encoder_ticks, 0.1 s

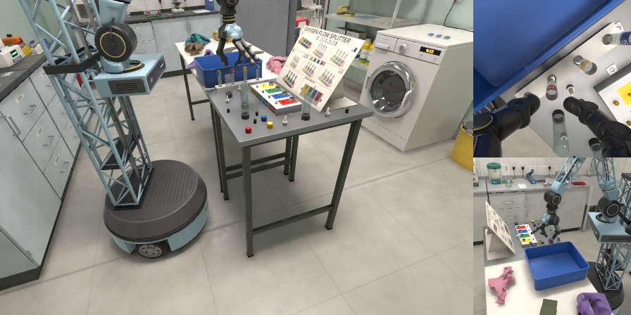R joints -6 18 18 127 -9 36 54, 515 183 936, 0 0 -100, 92 -39 0, 31, tips 0 -29 176, 30 123 159, 0 26 178, -30 123 159. Torso joints 457. Base. Camera 518 -1096 1290, -1 80 -60, 100 -3 -5
1977,2248,2249,3498,1944,2460,2660,31,0,-29,176,30,123,159,0,26,178,-30,123,159,457,0,0,2048

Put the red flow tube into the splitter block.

1974,2253,2248,3498,1941,2455,2663,31,0,-28,176,30,126,156,0,26,178,-30,126,156,457,0,0,2048
